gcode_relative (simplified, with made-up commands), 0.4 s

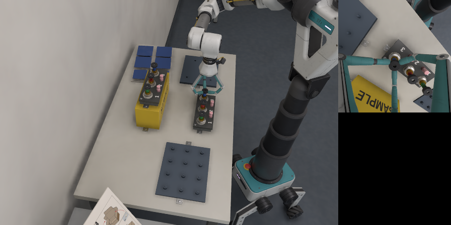R 348 -221 57, 0 0 -100, 31 95 0, 24, tips 0 -19 167, 16 9 167, -16 9 167. Base. Camera 886 683 1063, -25 -63 -74, -94 35 2

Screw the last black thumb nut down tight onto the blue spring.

G91 G1 X0.0 Y0.1 Z-0.4 A-0.3 B0.2 C8.9 S27.1
M100 (thumb) 0.0 -7.7 2.4
M100 (index) 8.9 1.8 3.6
M100 (middle) -9.1 6.2 4.6
